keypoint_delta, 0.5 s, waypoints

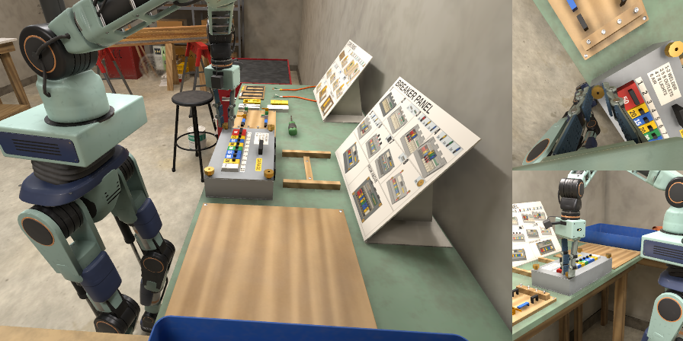R -98 398 961, 2 100 4, 94 -1 -33, 24. Base. Camera 486, 1 53 85, 100 -1 0

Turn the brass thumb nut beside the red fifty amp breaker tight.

R498501501521500506487500490 B500500500
